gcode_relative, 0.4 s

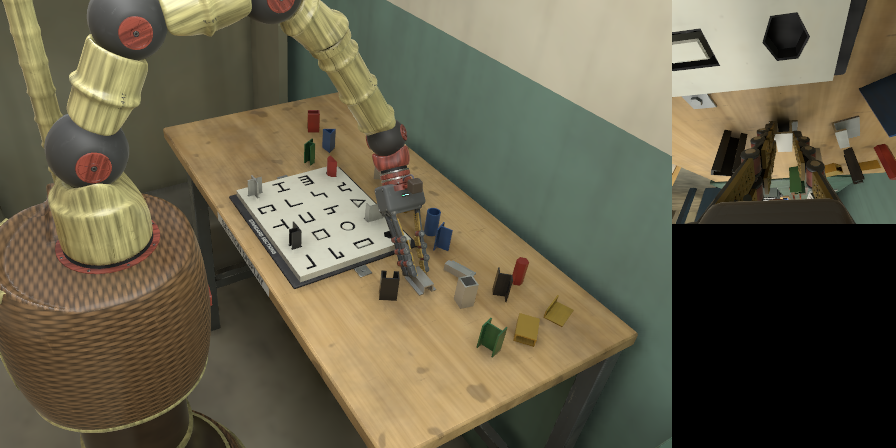R 623 -125 33, 3 -62 -79, 100 6 0, 24. Base. Camera 70 -939 876, 32 72 -61, 93 -37 4

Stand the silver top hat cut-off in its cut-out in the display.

G91 G1 X-0.3 Y0.1 Z0.4 A0.0 B0.0 C0.0 S0.2
